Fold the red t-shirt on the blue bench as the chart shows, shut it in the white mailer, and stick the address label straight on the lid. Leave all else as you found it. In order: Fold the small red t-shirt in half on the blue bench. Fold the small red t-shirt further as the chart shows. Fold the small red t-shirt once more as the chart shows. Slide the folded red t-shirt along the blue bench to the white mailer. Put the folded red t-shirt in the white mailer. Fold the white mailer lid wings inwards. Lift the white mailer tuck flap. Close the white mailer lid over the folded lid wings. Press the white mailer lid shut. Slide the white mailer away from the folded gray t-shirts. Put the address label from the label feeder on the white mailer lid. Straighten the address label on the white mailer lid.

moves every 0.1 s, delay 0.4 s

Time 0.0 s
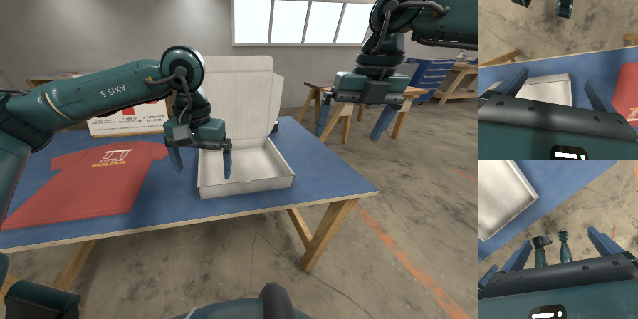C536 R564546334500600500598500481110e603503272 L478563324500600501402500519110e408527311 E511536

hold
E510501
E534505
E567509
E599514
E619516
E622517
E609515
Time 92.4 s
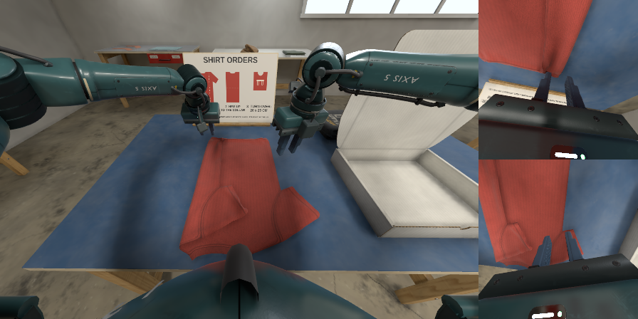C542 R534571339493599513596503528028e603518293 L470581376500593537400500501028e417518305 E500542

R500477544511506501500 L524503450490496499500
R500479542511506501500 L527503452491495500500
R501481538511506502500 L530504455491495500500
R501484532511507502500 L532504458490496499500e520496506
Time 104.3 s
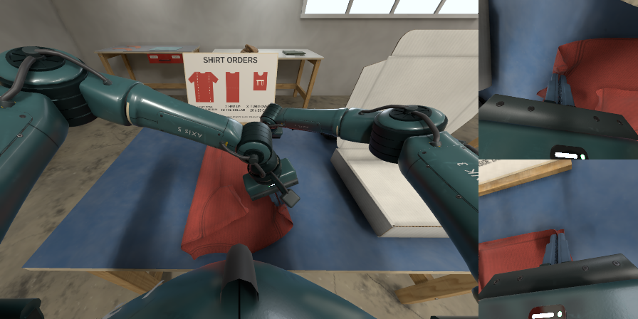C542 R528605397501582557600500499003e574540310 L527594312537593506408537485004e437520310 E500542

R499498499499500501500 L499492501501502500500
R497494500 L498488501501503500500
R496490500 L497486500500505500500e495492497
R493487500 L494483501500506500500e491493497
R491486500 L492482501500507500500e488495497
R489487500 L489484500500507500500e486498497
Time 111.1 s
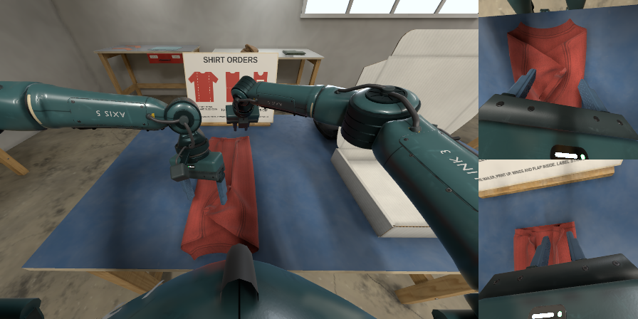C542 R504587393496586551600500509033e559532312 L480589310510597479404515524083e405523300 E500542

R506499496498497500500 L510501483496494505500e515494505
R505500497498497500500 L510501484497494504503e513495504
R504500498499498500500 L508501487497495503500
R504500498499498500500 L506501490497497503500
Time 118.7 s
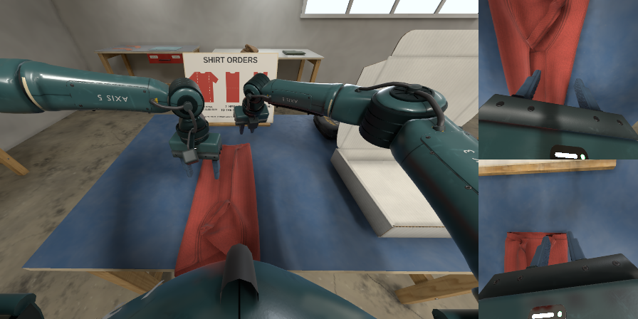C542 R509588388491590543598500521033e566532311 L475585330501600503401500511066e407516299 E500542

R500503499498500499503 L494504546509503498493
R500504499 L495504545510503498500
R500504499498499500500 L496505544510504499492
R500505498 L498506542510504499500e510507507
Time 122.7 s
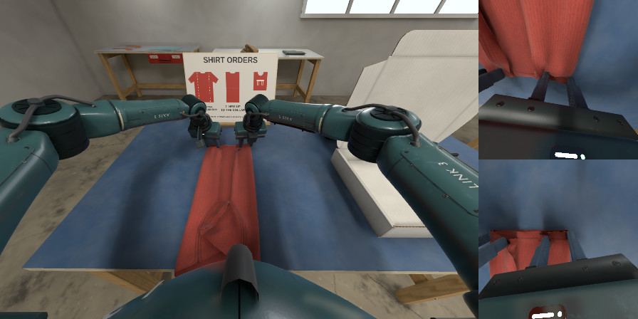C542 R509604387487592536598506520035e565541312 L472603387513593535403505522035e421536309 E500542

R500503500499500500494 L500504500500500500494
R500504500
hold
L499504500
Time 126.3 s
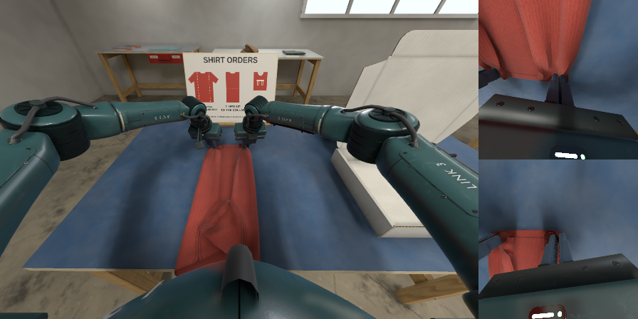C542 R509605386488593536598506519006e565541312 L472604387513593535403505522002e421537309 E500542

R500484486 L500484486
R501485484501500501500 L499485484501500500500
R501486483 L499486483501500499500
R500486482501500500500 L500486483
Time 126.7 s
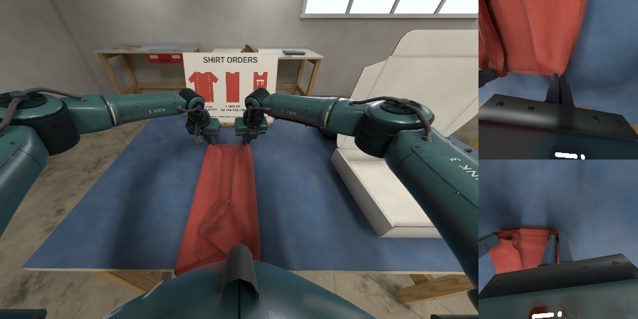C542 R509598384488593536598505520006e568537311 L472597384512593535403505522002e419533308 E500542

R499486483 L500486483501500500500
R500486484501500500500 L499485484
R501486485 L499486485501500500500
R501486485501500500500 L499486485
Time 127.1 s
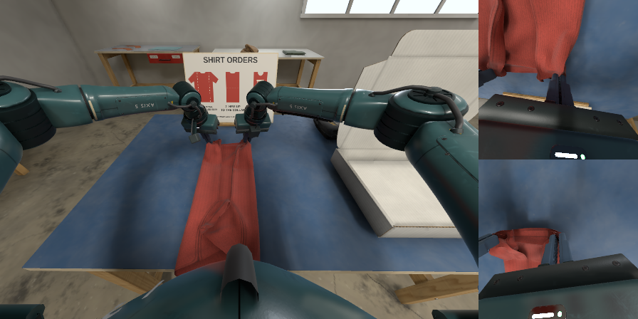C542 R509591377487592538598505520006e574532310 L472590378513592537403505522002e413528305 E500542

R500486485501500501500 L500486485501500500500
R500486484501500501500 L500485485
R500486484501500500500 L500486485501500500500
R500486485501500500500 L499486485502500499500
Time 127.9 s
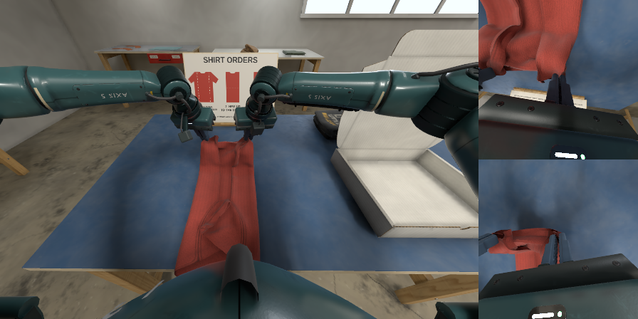C542 R509579364487590541598505520006e583524306 L471578364513591540403504522002e404520299 E500542

R500489487 L500489487501500500500
R500491490501500500500 L500491490501500500500
R500494492 L499493493
R500497496 L499497496
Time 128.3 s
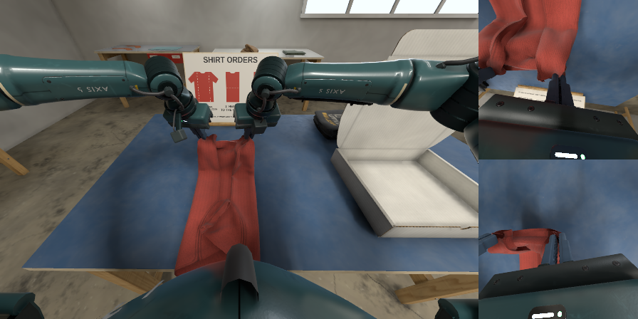C542 R509572357487589543598505520006e585520304 L471572357514589543403505522002e400516295 E500542

R500499499
hold
hold
hold
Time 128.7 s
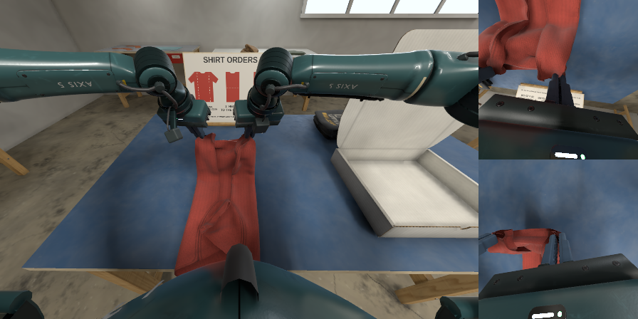C542 R509569352486588545598505520006e587518302 L471567353514589544403505522002e398514293 E500542

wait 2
B497500500
B488500500
B475500500
B461500500
B450500500
B443500500
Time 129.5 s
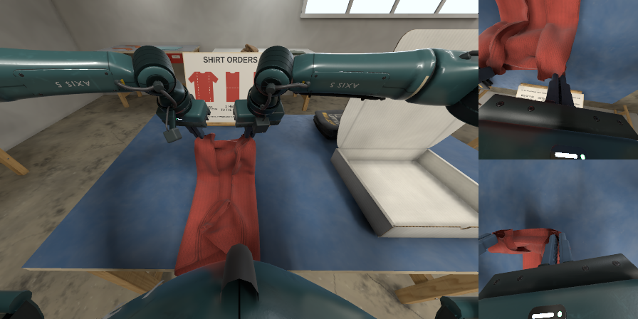C542 R509568352486588544598505520006e587518302 L471567352514589544403505522002e398514292 E500542

L500499499 B438500500
B437500499
B439500499
B444500500
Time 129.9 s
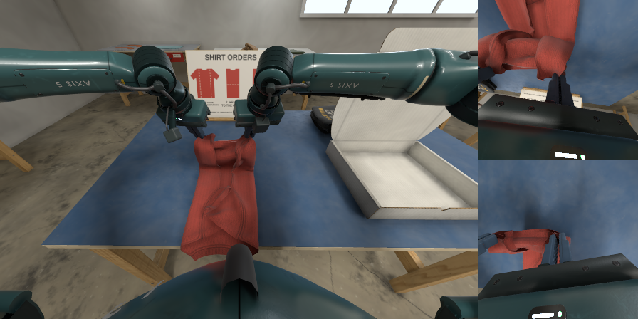C542 R509568352486589544598505520006e587518302 L471568352514589544403505522002e398514292 E500542

B451500500
B462500500
B475500500
B488500500
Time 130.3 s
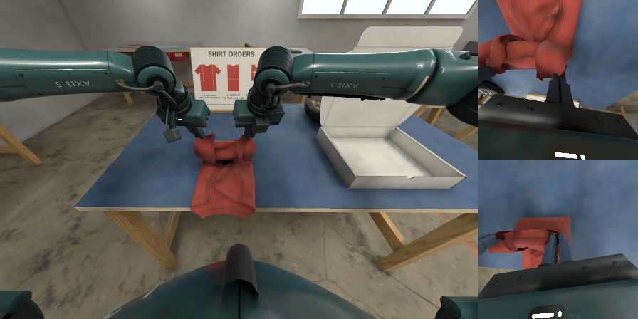C542 R509568352486588545598505520006e587518303 L471567352514589544403505522002e398514293 E500542

hold
hold
hold
hold
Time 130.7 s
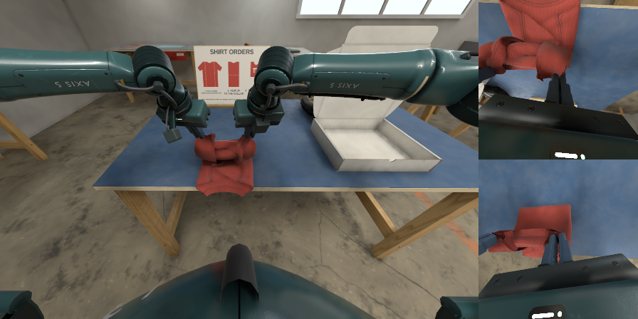C542 R509568352486588545598505520006e587518303 L471567352514589544403505522002e398514293 E500542

hold
hold
R500502498 L500502498
R500504495501500500500 L500504495501500500500
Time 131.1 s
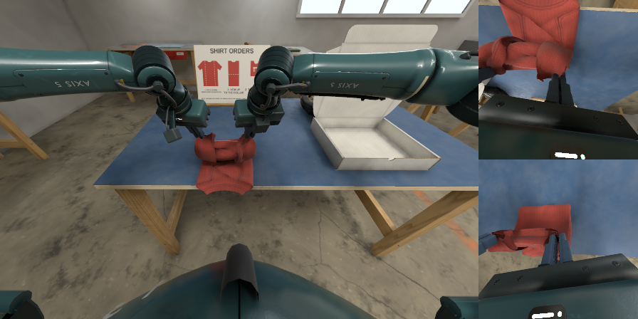C542 R509568352486588545598505520006e587518302 L471567352514589544403505522002e398514293 E500542

R499507492502500501500 L499507492502500499500
R499509491502500501500 L499509491503500499500
R500510490502501500500 L499510490503500499500
R500511490503501500500 L499511489503500499500
R499513490503500501500 L499512489503500499500
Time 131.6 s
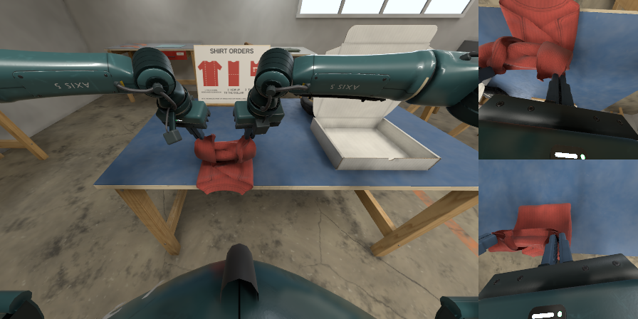C542 R509569351486588545598505520006e588518302 L471568351514588544403505522002e398515292 E500542

R499514491503500501500 L499513490
R500513492 L500514492502500500500
R500513492502500501500 L500514492503500499500
R500514492502500501500 L499514492
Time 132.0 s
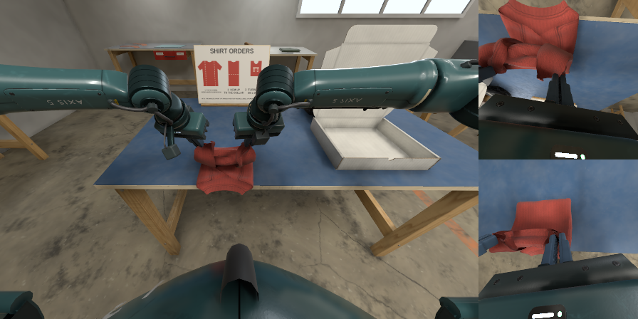C542 R509573347486586549598505520006e589519302 L471572347516586548403505522002e395517291 E500542

R500515492503500500500 L499514493502499499500
R500515494 L500515493502499500500
R500515494502500500500 L500515494502500500500
R501514495502500501500 L499514495502500500500
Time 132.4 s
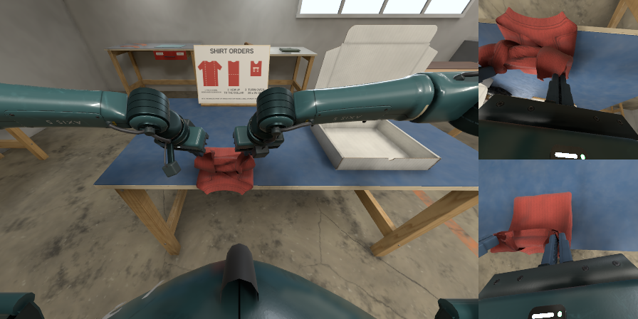C542 R508579343485584552598506520006e590521302 L471578343516584552403505522002e393519290 E500542

R501513496502500501500 L499513496502500499500
R501511497 L500511497
R500508498501500500500 L500508498501500500500e501501501
R500504499 L500504499
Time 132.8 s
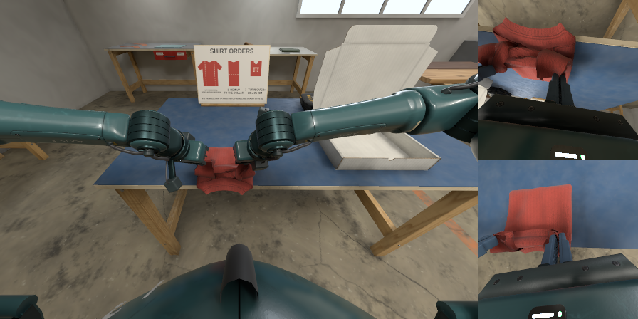C542 R508586340485582555598505520006e590525303 L470585340516582554403505522002e392523290 E500542

L500501499
hold
hold
hold
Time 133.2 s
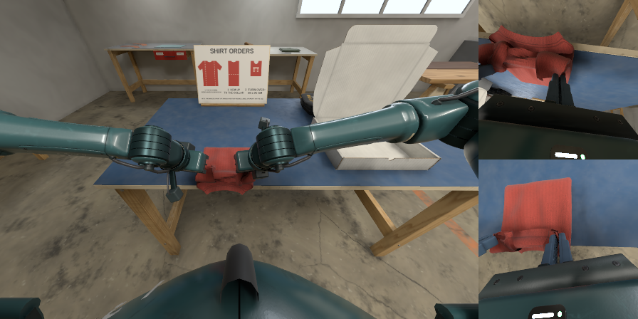C542 R509590339484581556598505520006e590528304 L470589339517581556403505522002e391525291 E500542

hold
L500500501
hold
hold
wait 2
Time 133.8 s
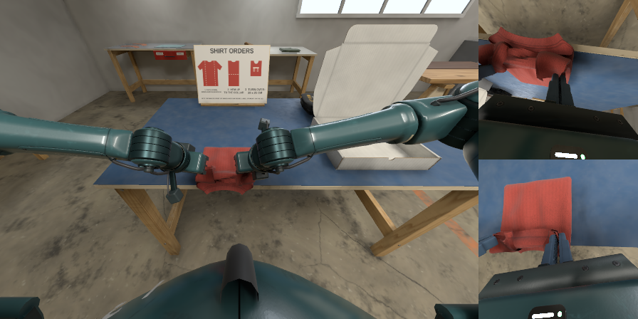C542 R509590339484581557598505520006e590528304 L470589339517581556403505522002e391525291 E500542

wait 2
L500500501
R501500501 L500500502
R501500503 L501500503 B498501500
R502500505 L502500505 B495502500
R502500506 L503500506 B493503500
R503500507 L503499507 B492503500
R504500509 L504500509 B491504500
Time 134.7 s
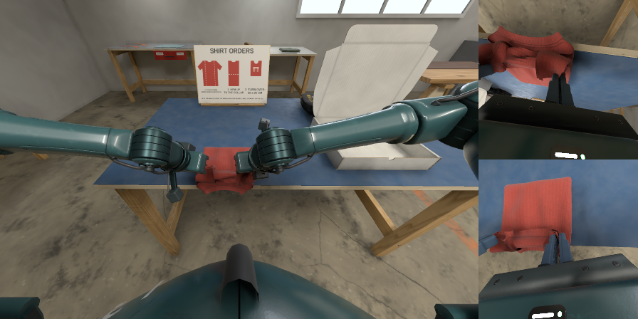C542 R509590339484581557598505520006e590528304 L470589339517581556403505522002e392525291 E500542

R504500510 L504500510 B490504500
R504500511 L504500511 B489505500
R505500513 L505500512 B488505500
R505500513 L506500513 B487505500
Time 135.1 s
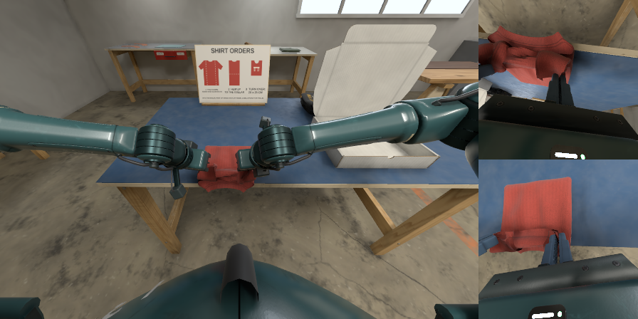C542 R510590341484581557598505520006e591528303 L471589342517581556403505522002e393525292 E500542

R506500514 L506500514 B486505500
R506500514e501498499 L506500514 B486506500
R506500515 L506500515 B485506500
R506499516 L506499515 B485506500
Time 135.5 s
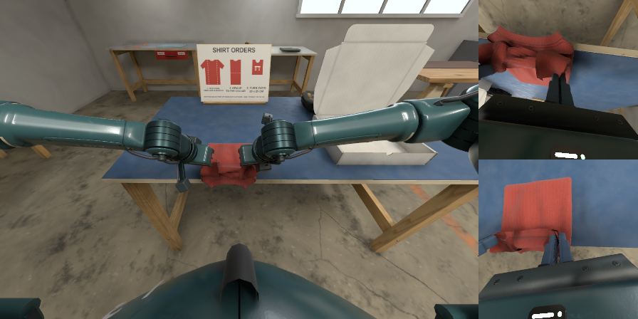C542 R512590346484581557598505520006e593528303 L473589347517581556403505522002e396525294 E500542

R506500515 L506499515 B485506500
R506500515 L506500515 B485507500
R506500515 L506501515 B484507500
R506499515 L506500514 B485506500
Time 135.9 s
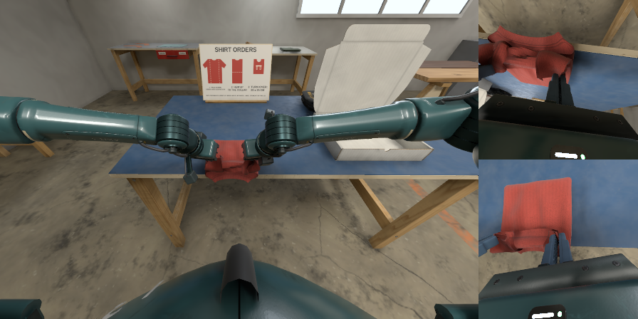C542 R514591353484581557598505520006e594528302 L476590353517581556403505522002e400525297 E500542

R505499514 L506499514 B486505499
R505500514 L506500514 B486505499
R505500513 L505500513 B487505500
R505500512 L505499512 B488505501
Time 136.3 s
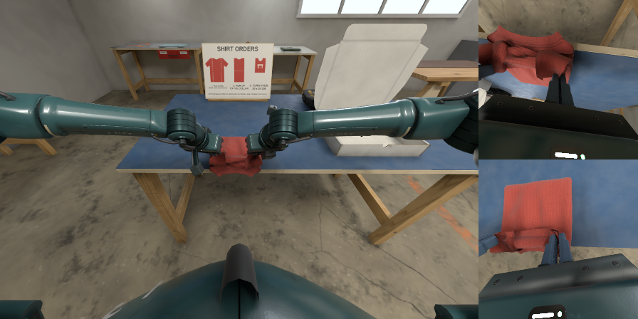C542 R517591359484581556598505520006e594529302 L478590360517581556403505522002e404526300 E500542

R504500511 L504500511 B489505500
R504500510 L504501510 B490504500
R503499508 L503500508 B492503500
R503500507 L503500507 B493503500
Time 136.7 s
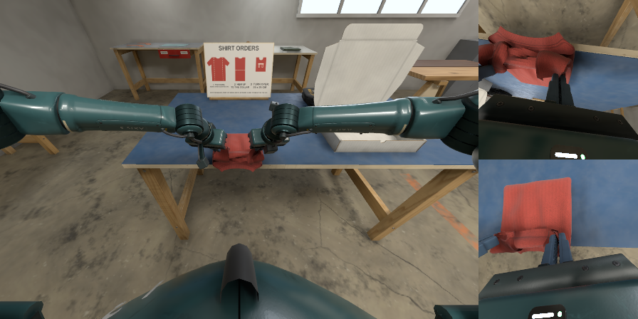C542 R519591365484581556598505520006e594529302 L481590365517581556403505522002e407526303 E500542

R502501506 L503500506 B494503500
R501500504 L501500504 B496502500
L501500502 B497501500
R501500501
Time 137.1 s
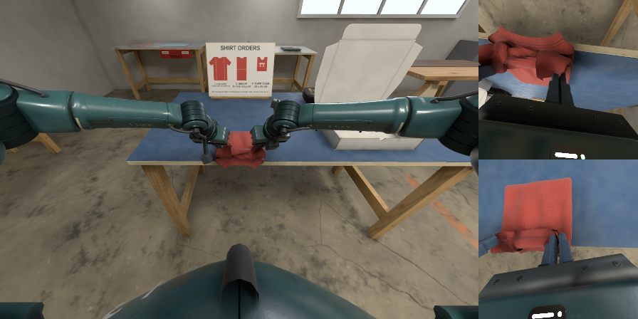C542 R521590369484581557598505520006e594530302 L482590370517581556403505522002e410527304 E500542

hold
L499500501
Le502495500
hold
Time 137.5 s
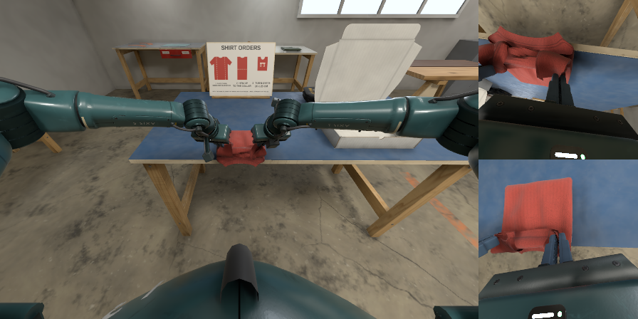C542 R522591371484581557598505520006e594530302 L483590372517581556403505522002e412527305 E500542

hold
hold
L500500500
hold
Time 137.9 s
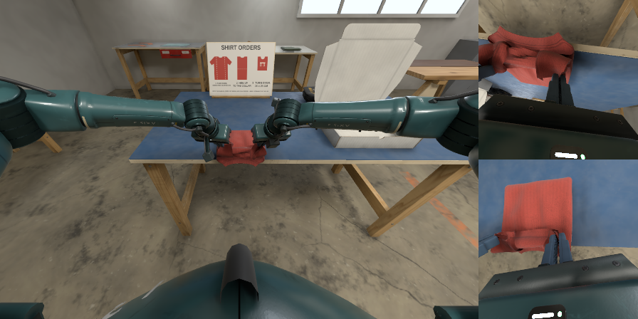C542 R522591371484581557598505520006e594530302 L483590372517581556403505522002e412527305 E500542

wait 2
R500496501502500500500 L500496501502500500500
R500492503504499501500 L500492503504501499500
R500489505505498502500 L500489504505502498500
R501486506506498502500 L501487505506502498500
R501484507508498502500 L501484507508503498500
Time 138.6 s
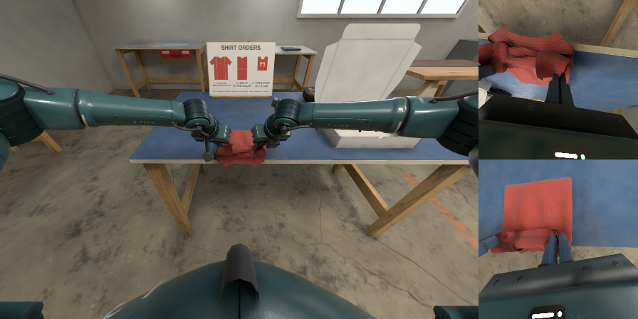C542 R522590371484581557598505520006e594530302 L483590372517581557403505522002e412526305 E500542

R501483507509498502500 L501483508509503498500
R500484508509497502500 L500484508509503497500
R500485509509497502500 L501485508509503497500
R500485509509497503500 L500485509509503497500
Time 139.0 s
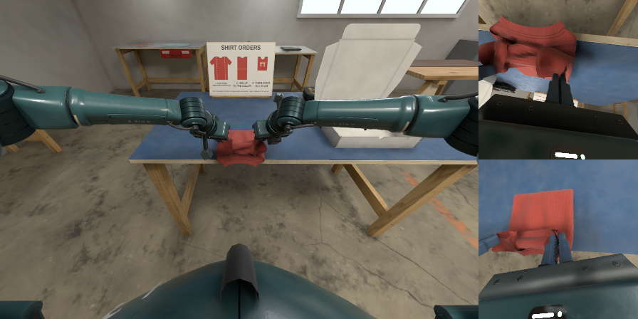C542 R522585373481575563597506523006e596530301 L483585374520575563403505525002e410525304 E500542

R500486509509497503500 L500485509509503497500
R501486510510497503500 L500486510509503496500
R500485511510496504500 L501486511510503496500
R500485512510496504500 L500486512510503496500
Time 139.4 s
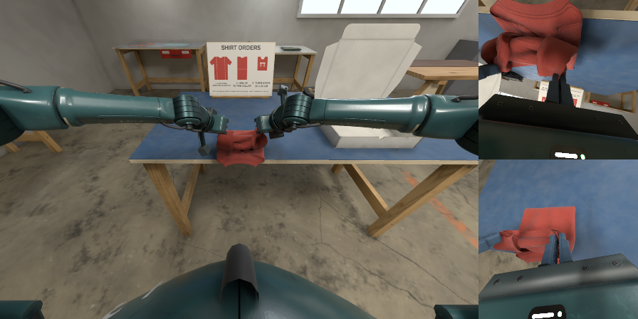C542 R522578377476566571596505528006e598529300 L484578377526565571405505530002e407525302 E500542

R501486512510497504500 L500487511510504496500
R500489509510497504500 L499488510510504496500
R500491507510497504500 L499491508510503496500
R501495503510497504500 L500495504510503496500
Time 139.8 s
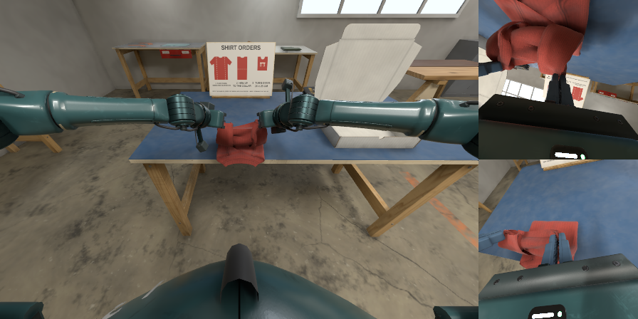C542 R522572381469553579594506534006e601531298 L484571382532553578406506535002e404527301 E500542

R501499501510497504500 L500498500510503496500
R500502498508498504500 L500501498508502496500
R498504496506498503500e505522495 L503504496506502496500e494529496
R495504495505497503500e503542493 L504505495505502497500e495551493
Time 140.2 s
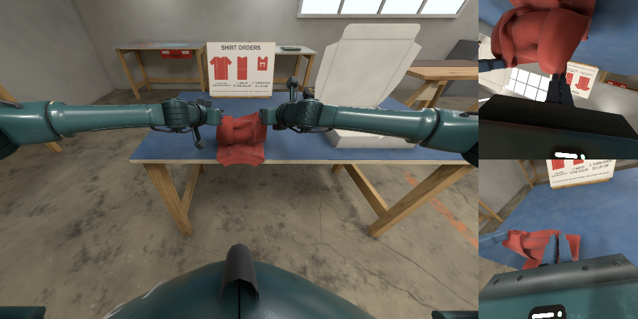C542 R522568385463539584592506538006e604535297 L484567386539540583409506541002e401532300 E500542

R497505495505498503500e499563489 L502505495506502497500e500571488
R501507496506499503500e493573483 L500505496506501497500e507579482
R503506496506500502500e486572479 L497505496506500497500e515576478
R503507496506500502500e480565478 L496507496505500497500e521569476
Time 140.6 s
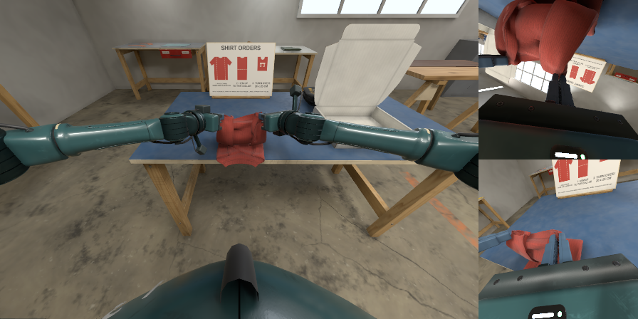C542 R522569384458528586590505543006e606545295 L484568384544528585411506544002e398542298 E500542

R502510495506499503500e476560475 L496509495506500496500e526564472
R502511493507499504500e473555471 L497511493508501496500e530558469
R502513492507500504500e475545472 L498513492508500496500e527546470
R501513492506500503500e479534476 L498513492505499497500e522533475
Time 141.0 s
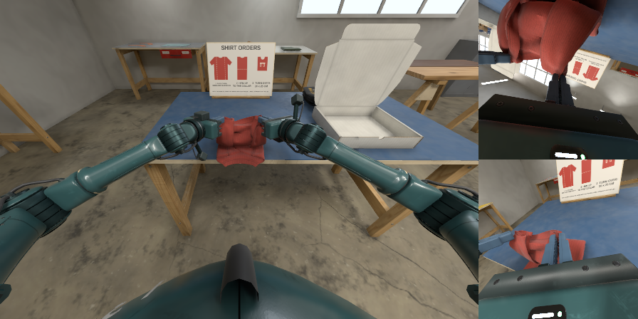C542 R522571382455520587589505544006e604572288 L484570382546520586412505546002e400572291 E500542

R501513492504500502500e483525479 L499513493503499498500e518524479
R500513492503500502500e485520481 L500513492503500498500e515520480
R500513493503501502500e487517482 L500513492503500498500e513516481
R500512493503501501500e489513484 L500511493503500499500e511513484
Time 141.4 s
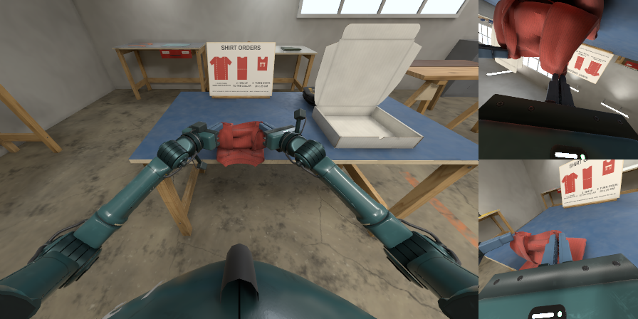C542 R522576379454510588589505546005e594594277 L483575379548509587412505548002e411596279 E500542

R500510494502500501500e492510487 L500509494502500499500
R499508495502500501500 L500509495502500499500
R500505497 L500505497
R500502499
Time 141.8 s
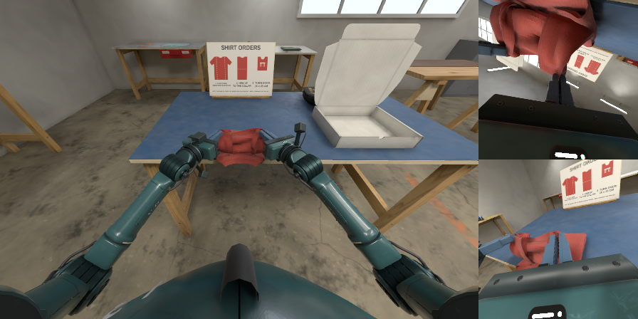C542 R523582376454504589589505546005e587604269 L483581376548504588412505548002e417605270 E500542

hold
hold
hold
hold
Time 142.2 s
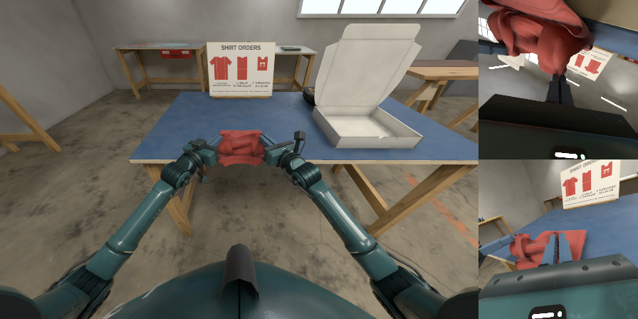C542 R523585374454502589589505546005e585607264 L483584374548502588412505548002e419608266 E500542

L501500500
hold
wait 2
R500497501499500500500 L500496501499500500500
R500492502 L500492502
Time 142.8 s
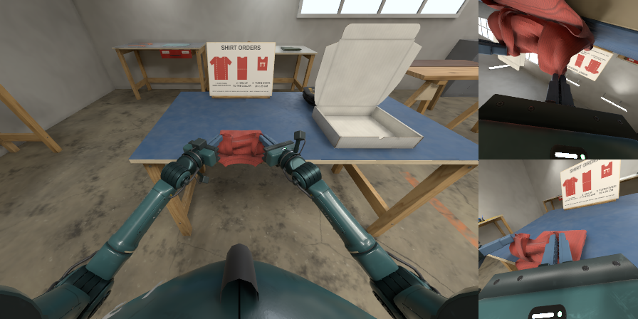C542 R523585374454502589589505546005e585607264 L483584374548502588412505548002e419608266 E500542

R500488504498500499500 L500488504498500501500
R500486505497500498500 L500486505497500502500
R500483507497500498500 L500484507497499502500e503494514
R501483508497500499500 L500484508497499502500e503493515
R501483509497500499500 L500483509497500501500e497488518
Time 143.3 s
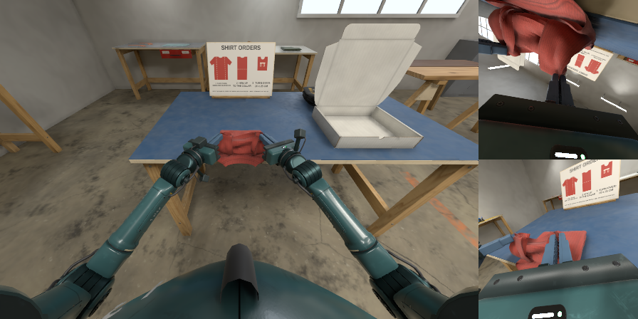C542 R523583374454502589589505546005e585606265 L483582375548502588412505548002e419607267 E500542

R500483510496500498500 L500483510497500501500e491483521
R500484510496500498500e508481521 L500484510496500502500e492482520
R500485511497500498500e510480519 L500485511496500502500e492481520
R501486511497500498500e508479519 L500486511497500502500e492479519
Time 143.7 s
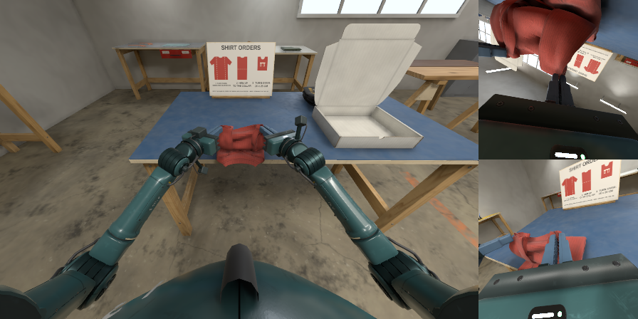C542 R523576377454507589589506545005e586603272 L483575377547507588412505547002e420604273 E500542

R500486512497500499500e507479518 L499487512497500502500e494481518
R500486513497500499500e505479518 L500486513497500501500e495479518
R501486515497501498500e504478518 L501486515497499501500e495477519
R501486515497501498500e504476518 L500487515497499502500e497478518
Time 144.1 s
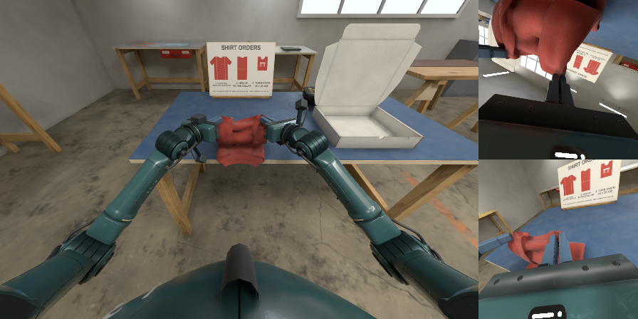C542 R523569382455513588589505545005e588595280 L483568382546513588411506546002e417597282 E500542

R500487516497501499500e502478516 L500488516497500502500e498477517
R500488517497500499500e500477516 L500488517497500502500e497475516
R500489517497500499500e501476515 L500488517497500501500e500477515
R501490517497501498500e499477514 L500490517497500501500e501477514
